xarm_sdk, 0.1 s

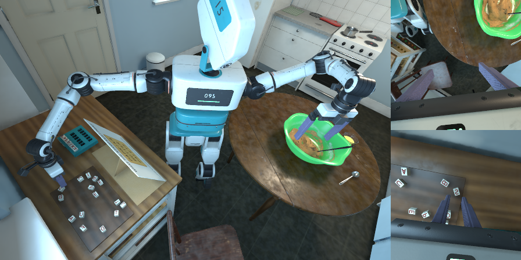R 356 -671 73, 6 -5 -100, -69 -72 0, 32. L 337 424 430, 0 0 -100, 0 100 0, 128. Base. Camera 805 -179 1003, -64 14 -75, 7 99 12
right.set_servo_cartesian([356.4, -670.9, 72.9, -180.0, -4.5, -43.9])
right.set_gripper_position(211)
left.set_servo_cartesian([336.7, 423.6, 429.8, 180.0, 0.0, -180.0])
left.set_gripper_position(850)
base.move(0.0, 0.0, 0.0)

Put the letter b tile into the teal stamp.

right.set_servo_cartesian([397.6, -670.0, 65.9, -179.7, -6.0, -63.0])
left.set_servo_cartesian([336.9, 423.7, 429.6, 180.0, 0.0, -180.0])
base.move(-0.1, -0.1, 0.0)
